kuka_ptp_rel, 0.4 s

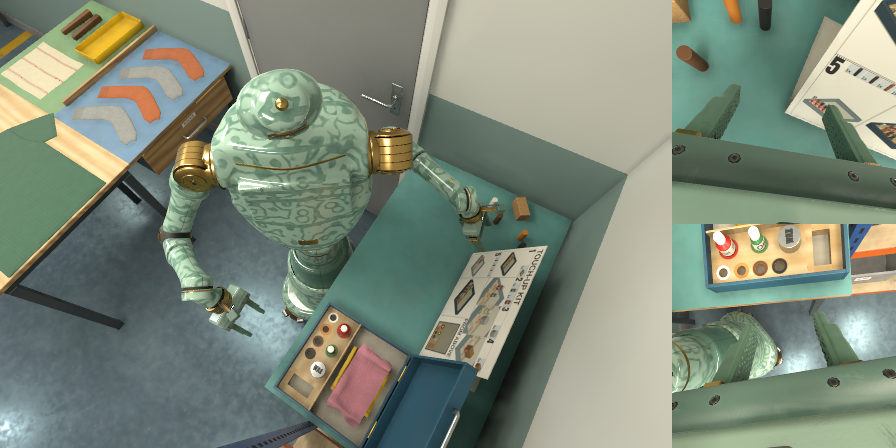R joints 9 34 -16 131 88 -110 16, 364 -167 219, 26 46 -85, 88 -48 0, 60. L joints -42 6 49 126 41 -80 58, 114 571 123, 23 49 -84, 91 -42 0, 88. Torso joints 447. Base. Camera 598 119 1288, -44 -3 -90, 6 100 -6

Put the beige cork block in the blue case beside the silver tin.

L: PTP_REL {A1 -0.51, A2 4.17, A3 8.94, A4 -11.29, A5 3.96, A6 3.48, A7 0.34}
